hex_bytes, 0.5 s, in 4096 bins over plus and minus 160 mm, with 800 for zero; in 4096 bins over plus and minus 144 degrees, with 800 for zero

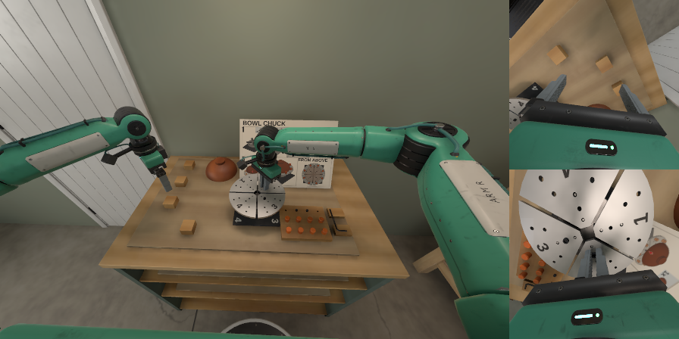R 39 489 454, 0 100 0, -61 -1 79, 8. L -323 416 417, 0 100 -1, -69 0 72, 104. Base. Camera 602, 0 67 75, 100 0 0

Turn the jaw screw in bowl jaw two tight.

802803802800804B57FFF8008008008008008000D3800800800
